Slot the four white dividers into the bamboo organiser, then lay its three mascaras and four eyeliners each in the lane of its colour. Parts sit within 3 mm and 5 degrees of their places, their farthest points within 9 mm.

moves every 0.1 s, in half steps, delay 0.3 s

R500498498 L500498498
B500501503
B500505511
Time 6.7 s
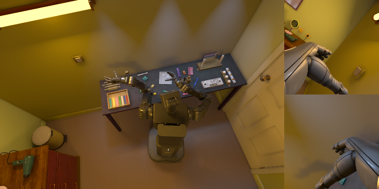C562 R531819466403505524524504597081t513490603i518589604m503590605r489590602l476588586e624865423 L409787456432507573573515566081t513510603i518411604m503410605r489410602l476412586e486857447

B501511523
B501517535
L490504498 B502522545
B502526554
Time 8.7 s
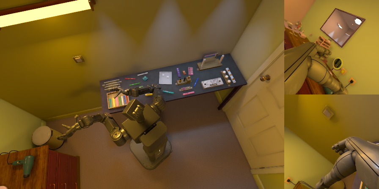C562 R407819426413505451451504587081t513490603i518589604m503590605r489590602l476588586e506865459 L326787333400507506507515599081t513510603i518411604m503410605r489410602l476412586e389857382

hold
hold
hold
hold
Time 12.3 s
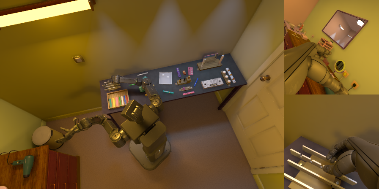C562 R387878496464593492480501598013t513526605i520552606m505552605r491534555l482533550e484847464 L325787330400507504505515599081t513510603i518411604m503410605r489410602l476412586e386857378

hold
hold
hold
hold
R502496496
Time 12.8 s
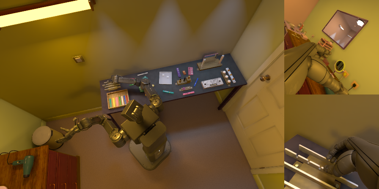C562 R386880497467594494481500598013t513526605i520552606m505552605r491534555l482533550e480847463 L325787329400507504505515599081t513510603i518411604m503410605r489410602l476412586e386857378

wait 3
R506502498
R508508498
R508520498
R506532498
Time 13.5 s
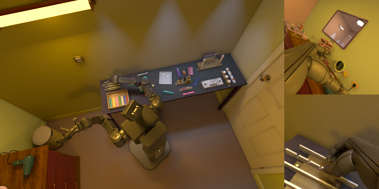C562 R386880497467594494481500598013t513526605i520552606m505552605r491534555l482533550e481847463 L325787329400507504505515599081t513510603i518411604m503410605r489410602l476412586e386857378

R504542498
R502544498
R502534498
R502522498
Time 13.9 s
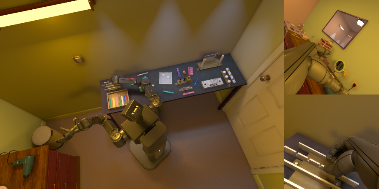C562 R387883497467594494481500598013t513526605i520552606m505552605r491534555l482533550e482848462 L325787329400507504505515599081t513510603i518411604m503410605r489410602l476412586e386857378

R502510498
hold
hold
hold
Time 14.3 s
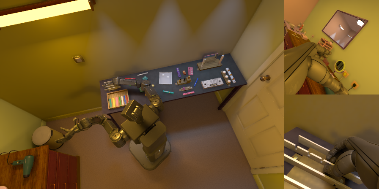C562 R387889497467594494481500598013t513526605i520552606m505552605r491534555l482533550e482851461 L325787329400507504505515599081t513510603i518411604m503410605r489410602l476412586e386857378

Rt500504500i500497500m500497500
Rt500506500i500494500m500494500
Rt500506500
Rt500506500i500494500m500494500
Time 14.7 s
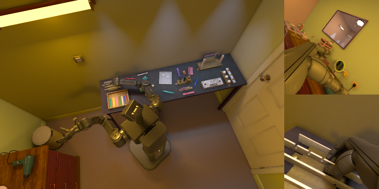C562 R387890497467594494481500598013t513526605i520552606m505552605r491534555l482533550e482851461 L325787329400507504505515599081t513510603i518411604m503410605r489410602l476412586e386857378

Rt500506500i500494500m500494500
R502494498t500505498i500498499m500498498
R502488498t501509496i499496498m499496497r500500498l501500498e498488504
R502472498t501510495
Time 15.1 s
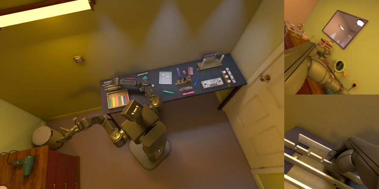C562 R387889497467594494481500598002t513532605i520546606m505546606r491534555l482533550e482851461 L325787329400507504505515599081t513510603i518411604m503410605r489410602l476412586e386857378

R502456496t501511496i499494498m499494498r500500497
R508448486l501500498
R514448470r500500498
R527460442e530486514
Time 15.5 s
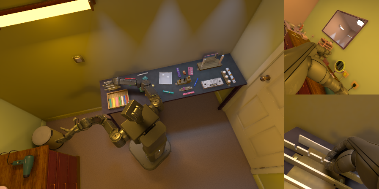C562 R387888497467594494481500598000t513533604i520546606m505546605r491534554l482533548e482850462 L325787329400507504505515599081t513510603i518411604m503410605r489410602l476412586e386857378

R539472417i498495498r500500498l500500498e542472523
R550484395e548460527
R556492383500498498500e544448527
R558494377r500501498l500500498e530420526
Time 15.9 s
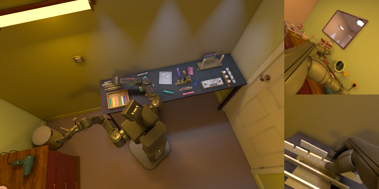C562 R389880493466594494482500598000t513533605i521545606m505545606r492534552l483533547e484847464 L325787329400507504505515599081t513510603i518411604m503410605r489410602l476412586e386857378

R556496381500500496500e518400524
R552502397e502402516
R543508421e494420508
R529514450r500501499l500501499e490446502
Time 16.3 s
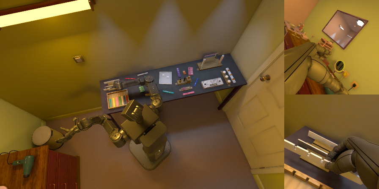C562 R397878475466594495481498598000t513533605i520545606m505545606r492534550l482533545e492839468 L325787329400507504505515599081t513510603i518411604m503410605r489410602l476412586e386857378

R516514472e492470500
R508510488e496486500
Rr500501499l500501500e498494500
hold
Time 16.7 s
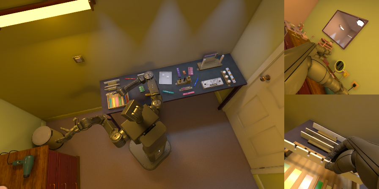C562 R404879461467594495482498598000t513533605i520545606m505545606r492535548l482533543e492826470 L325787329400507504505515599081t513510603i518411604m503410605r489410602l476412586e386857378

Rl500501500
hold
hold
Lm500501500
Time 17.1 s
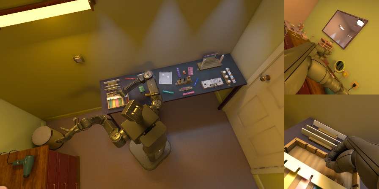C562 R405880460468594495481499598000t513537603i519543605m505543605r492536547l482535543e491824470 L325787329400507504505515599081t513510603i518411604m503410605r489410602l476412586e386857378

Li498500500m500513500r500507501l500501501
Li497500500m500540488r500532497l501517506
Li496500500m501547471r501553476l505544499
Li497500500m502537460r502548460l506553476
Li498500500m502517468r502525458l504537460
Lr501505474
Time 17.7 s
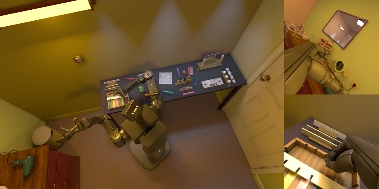C562 R405880460468594495481499598000t513537603i519543605m505543605r492536547l481535543e491824470 L325787329400507504505515599074t513510603i516411604m503437601r489430602l477421590e386857378

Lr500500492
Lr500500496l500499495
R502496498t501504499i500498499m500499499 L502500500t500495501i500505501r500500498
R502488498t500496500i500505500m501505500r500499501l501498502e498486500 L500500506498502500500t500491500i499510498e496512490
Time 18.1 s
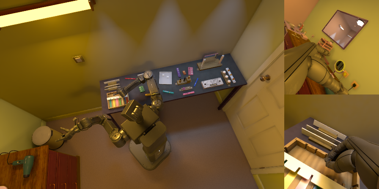C562 R405880460468594495481499598000t513537603i519543605m505543605r492536547l481535543e491824470 L325787329400507504505515599061t513510603i513411604m505463563r492466558l482468553e386857378

R506478504502500500500t500487501i501512501m501513501r500498506l500499504e502470500 L498502522490506502500t500488496i500511496e492532472
R512468514504500500500t500484501i501513501m501514501r500499505l500498504e508454500 L491508546480512504500t500487489i500512489e493552452
R523464532510500500500t500487501i500510500r500499504l500499503e520442502 L489518574470518504500t500488487i500511488e503572440
R537468553516500500500m500505500l500500501e536442503 L486530598462524503500t500490490i500510491e519578440
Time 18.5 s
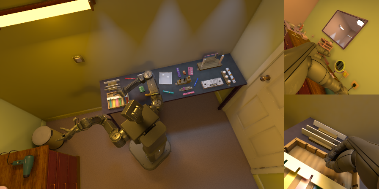C562 R405879460468594495481499598000t513536604i520544605m505544605r492536547l482535543e491823470 L325787330400507504505516599053t513506604i513417605m505464563r492466556l482467551e386858378

R549474571522500500500r500500502l500500501e550456503 L490540616458530501500t500497499i500501500e535578449
R557478581526500500500r500500502l500500501e562474505 L494550626456536501500t500490498i501509497m500500498r500500498l501500498e541574451
R561480583530500500500r500500503l501499503e566490505 L500556628456538501500t500498499i500503499m500500499r501500500l501500500e527570432
R563482585530500500500e568498503 L506558626456540501500i500501498r500500501e519564424
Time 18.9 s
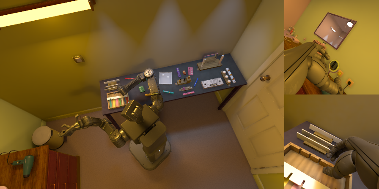C562 R408875464468595499481495598023t513522605i520557605m506557606r492534553l482533547e494815470 L323790340401506511513530595030t513491592i513432592m505464563r492466556l482467551e386867369

R561480585532502501500e568502501 L514560624458542501500t500500499i500501500m500500501r500500501e503552410
R561482585530502500500e568504499 L522560622458544501500t500493498i501509498m500500499r499500499l500500499e499542414
R559482581530502500500e564506497 L532560621458544501500t500499500i500501500m500500501r499500500l500500499e495532420
R557482577526500502500e562506495 L538558619458546501500e497522434
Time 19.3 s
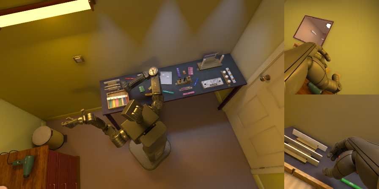C562 R417871479467593514481479596024t513521605i520557605m506558605r492534555l482532550e505812471 L323798362405510528530552580023t513486591i513437591m505464562r492466555l482467550e391879360

R547486565522500500500 L546554617458546501500r500500501l500500501e499516448
R533490545514500500500 L552552613460548501500e499510458
R520494524510500500500 L558550609458548503500e493506464
R508496510 L562552603458548503500e487502466
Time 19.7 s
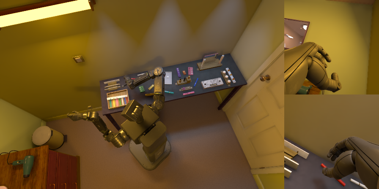C562 R427868493466590529482464592024t513521605i520557605m506558605r492534556l482532550e516812471 L327808382413519547545568557019t513483590i514439591m505464562r491466555l482467550e391885347

L566552599456548503500e481496468
L568554595456548503500e474490472
L569558589452548501500
L569564583452548501500
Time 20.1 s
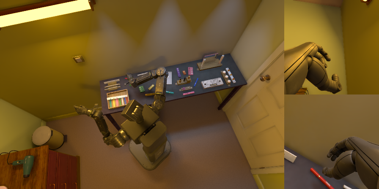C562 R431867499466587535482458589024t513521605i520557605m506558605r492534556l482532550e521813470 L336817401427531561555579526022t513485591i514437591m505464563r491466556l482467550e390886341

L567570575450546499500
L567574571448544497500
L567578567448544493500
L567582565448544489500e460466509
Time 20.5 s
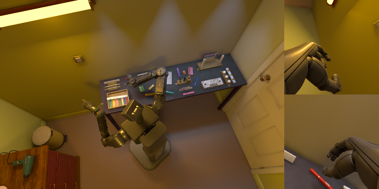C562 R431867500466587535482457589024t513521605i520557605m506558605r492534556l482532550e521813470 L347827417444547568557582490022t513485591i514437591m505464563r491466556l482467550e386885337

L571582563448542487500e462464517
L575582561450540485500
L581580559450540485500
L589578559452540483500
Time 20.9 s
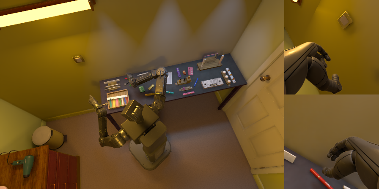C562 R431867500466587535482457589024t513521605i520557605m506558605r492534556l482532550e521813470 L359841429462568563553572455022t513485591i514437591m505464563r491466556l482467550e382881336

L597574560452540485500e481462560
L603570558452538487500e469444562
L607568554452536491500e459424567
L607568550450534493500e461410575
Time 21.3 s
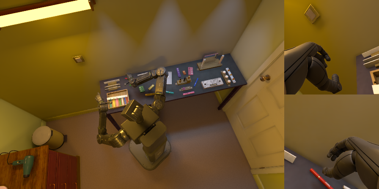C562 R431867500466587535482457589024t513521605i520557605m506558605r492534556l482532550e521813470 L372856439481586548545551427022t513485591i514437591m505464563r491466556l482467550e379877342

L597566542450530499500e467398581
L581558533452524505500e475392582
L556544523460516507500e485404570
L532526515472510508500e493430550
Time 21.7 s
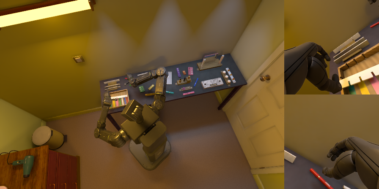C562 R431867500466587535482457589024t513521605i520557605m506558605r492534556l482532550e521813470 L389868448494597525530526408022t513485591i514437591m505464563r491466556l482467550e373867353

L514512506e498456530
Le500480514
hold
hold
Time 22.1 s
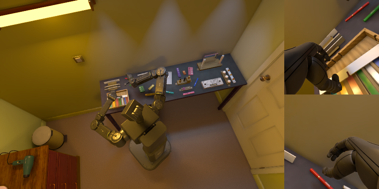C562 R431867500466587535482457589024t513521605i520557605m506558605r492534556l482532550e521813470 L400878452492600501519502402022t513485591i514437591m505464563r491466556l482467550e370850365

L500498498500500500500
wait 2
L496502498
L492508500500500502500e494488500
L490520500e490482498
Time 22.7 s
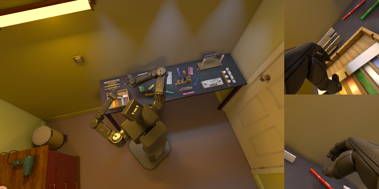C562 R431867500466587535482457589024t513521605i520557605m506558605r492534556l482532550e521813470 L401878452491600499518501402022t513485591i514437591m505464563r491466556l482467550e370849366

L494532498e490480498
L498542498500500500500e492484498
L498550498e494486498
L498550498e494488498
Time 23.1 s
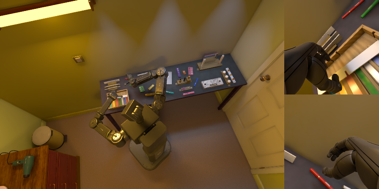C562 R431867500466587535482457589024t513521605i520557605m506558605r492534556l482532550e521813470 L400880453490600499518501402022t513485591i514437591m505464563r491466556l482467550e369848366

L498546496e498496500
L500536496
L500524496
hold
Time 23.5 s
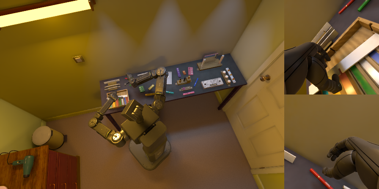C562 R431867500466587535482457589024t513521605i520557605m506558605r492534556l482532550e521813470 L399888453490600499518500402022t513485591i514437591m505464563r491466556l482467550e368846365

hold
L500500498
hold
hold
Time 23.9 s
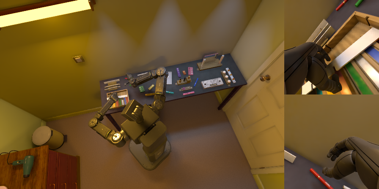C562 R431867500466587535482457589024t513521605i520557605m506558605r492534556l482532550e521813470 L399892452491600499518501402022t513485591i514437591m505464563r491466556l482467550e368846365

hold
hold
L502498496
hold
hold
L500498496
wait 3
L500498498t501495500i500505500
hold
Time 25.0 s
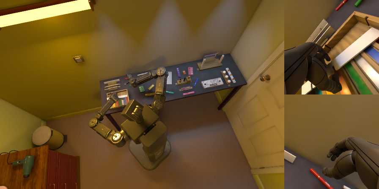C562 R431867500466587535482457589024t513521605i520557605m506558605r492534556l482532550e521813470 L400892452491600499518500402022t513485591i514437591m505464563r491466556l482467550e368846365

Lt501495500i501505500
Li501505500
Li500505501
Lt500498499i500505500
Lt500500499i500501499m500500499r500500499l500500499
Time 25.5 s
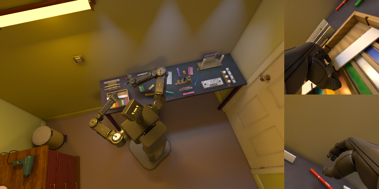C562 R431867500466587535482457589024t513521605i520557605m506558605r492534556l482532550e521813470 L400892452491600499518500402015t514480591i514442591m505464563r491466556l482467550e368846365

Lt500497498i501503497m500500498r500500498l500500498
Lt500496498i501504497m500500497r500500497l501500498
Lm500500497l501500498
Lt501495499i501506499m500500497r500500498l501500498
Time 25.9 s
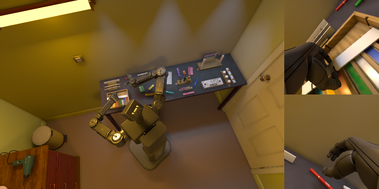C562 R431867500466587535482457589024t513521605i520557605m506558605r492534556l482532550e521813470 L400892452491600499518500402013t514480590i514444591m505464562r491466555l482467550e368846365

Lm500500497r500500498
Lt500497499i500505499r500500498l500500498
Lt499499500i500503499m500500497r500500498l500500498
Lr500499498
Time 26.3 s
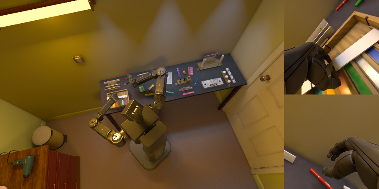C562 R431867500466587535482457589024t513521605i520557605m506558605r492534556l482532550e521813470 L400892452491600499518500402011t514478590i515445591m505464559r492467553l482467548e368846365

Lm500499499l500499499
R500498498
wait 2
Li500502500
L500502498504502500500t499500500i500501500
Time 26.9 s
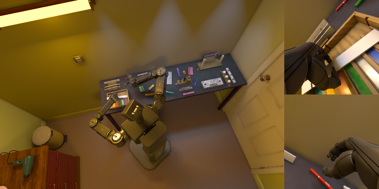C562 R431867500466587535482457589024t513521605i520557605m506558605r492534556l482532550e521813470 L400892452491600499518500402012t515478591i514445592m505463556r492466550l482466545e368846365

L502504498506502500500t500501500i500499500
Lt500502500i500498499
L502502498504500500500t500503500i500498499
Lt500504500i500497499
Li500497500m500500501r500500501
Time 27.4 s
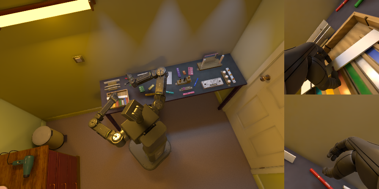C562 R431867500466587535482457589024t513521605i520557605m506558605r492534556l482532550e521813470 L400892452490600500518502402013t514479591i514443592m505463556r492466550l482466545e368847364

Lt500501500m500501503r500500502l500501502
Lm500501504r500500504l500501503
Lm500500505l500501503
Lt500495500i500505500m500500504r500500504l501500503
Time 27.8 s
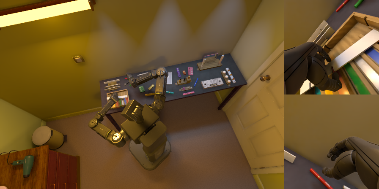C562 R431867500466587535482457589024t513521605i520557605m506558605r492534556l482532550e521813470 L400892452490600502518503402019t514483591i514440591m505463557r492466551l482466546e368847364

Lt500495500
Li500505500
Ll500500501
Lt500500499r500500499
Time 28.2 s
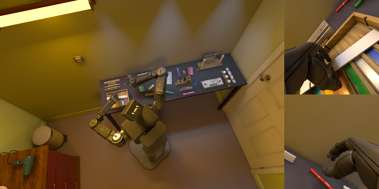C562 R431867500466587535482457589024t513521605i520557605m506558605r492534556l482532550e521813470 L400892452491600502518503402015t514480591i514442591m505464562r492466555l482467549e368847364

Lt500497498i501504498m500500498r500500498l500500498
Lt500495498i501506497m500500497
Lr500500497
Lt501494498i501507498m500500497l501500498
Lm500500497r500500498
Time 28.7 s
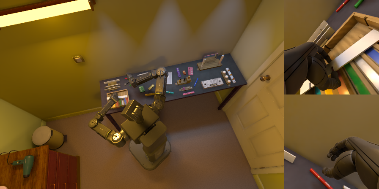C562 R431867500466587535482457589024t513521605i520557605m506558605r492534556l482532550e521813470 L400892452491600502518503402012t514479590i514444591m505464561r492466554l482467549e368847364

Lt501494498r500500498l501500498
Lm500500497r500500498l500500498
hold
Li501507497m500500497r500500498l500500498
